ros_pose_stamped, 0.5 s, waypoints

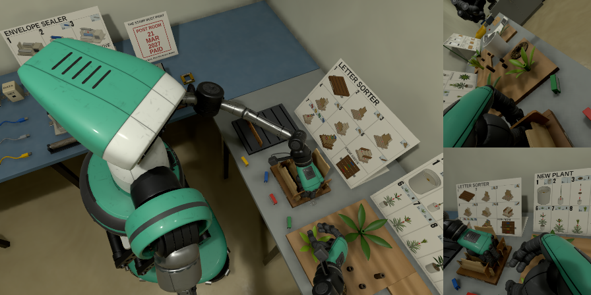R 406 -363 218, 5 71 -70, 100 -7 -1, 19, tips 15 30 124, 23 64 125, 6 64 125, -10 40 66, -21 40 60. L 507 -217 72, 8 -8 -99, 8 99 -8, 0, tips 15 -40 124, 23 -54 125, 6 -54 124, -10 -43 56, -22 -42 51. Base. Camera 86 -406 1058, 21 44 -87, 89 -46 -2
right_pose: {position: {x: 0.4061, y: -0.3627, z: 0.2177}, orientation: {x: -0.676, y: -0.628, z: -0.281, w: 0.264}}
right_gripper: {position: 0.0188}
right_thumb: {thumb_x: 0.0150, thumb_y: 0.0302, thumb_z: 0.1243}
right_index: {index_x: 0.0235, index_y: 0.0641, index_z: 0.1255}
right_middle: {middle_x: 0.0060, middle_y: 0.0639, middle_z: 0.1255}
right_ring: {ring_x: -0.0101, ring_y: 0.0399, ring_z: 0.0657}
right_little: {little_x: -0.0214, little_y: 0.0396, little_z: 0.0597}
left_pose: {position: {x: 0.5072, y: -0.2171, z: 0.0724}, orientation: {x: 0.036, y: 0.998, z: -0.040, w: 0.044}}
left_gripper: {position: 0.0000}
left_thumb: {thumb_x: 0.0152, thumb_y: -0.0405, thumb_z: 0.1239}
left_index: {index_x: 0.0234, index_y: -0.0540, index_z: 0.1253}
left_middle: {middle_x: 0.0064, middle_y: -0.0543, middle_z: 0.1245}
left_ring: {ring_x: -0.0103, ring_y: -0.0431, ring_z: 0.0558}
left_little: {little_x: -0.0218, little_y: -0.0417, little_z: 0.0511}
base: {forward: 0.0000, left: 0.0000, turn_left: 0.000}

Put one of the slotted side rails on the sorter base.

right_gripper: {position: 0.0182}
right_index: {index_x: 0.0235, index_y: 0.0639, index_z: 0.1251}
right_middle: {middle_x: 0.0060, middle_y: 0.0632, middle_z: 0.1250}
right_ring: {ring_x: -0.0101, ring_y: 0.0399, ring_z: 0.0655}
right_little: {little_x: -0.0209, little_y: 0.0391, little_z: 0.0594}
left_pose: {position: {x: 0.5070, y: -0.2162, z: 0.0637}, orientation: {x: 0.036, y: 0.998, z: -0.040, w: 0.044}}
left_thumb: {thumb_x: 0.0172, thumb_y: -0.0605, thumb_z: 0.1157}
left_index: {index_x: 0.0216, index_y: -0.0443, index_z: 0.1216}
left_middle: {middle_x: 0.0055, middle_y: -0.0459, middle_z: 0.1203}
left_ring: {ring_x: -0.0106, ring_y: -0.0435, ring_z: 0.0555}
left_little: {little_x: -0.0213, little_y: -0.0417, little_z: 0.0512}
